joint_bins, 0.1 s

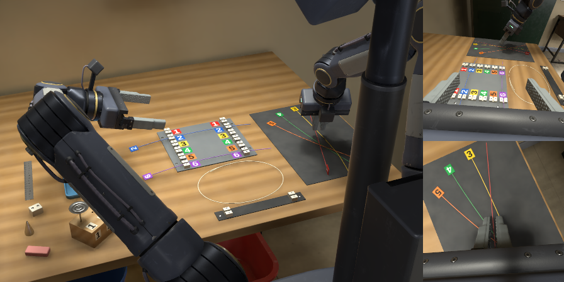R joints -18 23 -19 105 -37 34 44, 527 -263 40, 40 -14 -91, -34 -94 0, 8. L joints 22 44 17 68 40 82 71, 571 142 140, 0 -95 -31, -100 0 1, 110. Torso joints 328. Base. Camera -548 407 807, 79 -29 -55, -35 -94 -1

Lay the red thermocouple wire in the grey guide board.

132 131 130 127 131 127 123 21 128 128 128 128 128 128 128 255 128 128 128 128
